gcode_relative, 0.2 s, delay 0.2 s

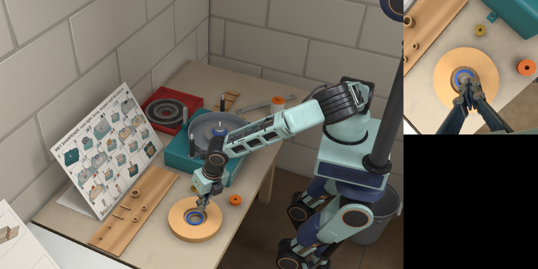R 422 342 851, 20 -7 -98, -61 -79 -7, 0. Base. Camera 90 1328 2032, 25 -72 -64, -95 -33 1

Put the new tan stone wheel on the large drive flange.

G91 G1 X-7.2 Y-11.3 Z-5.3 A2.2 B1.5 C0.0 S51.5
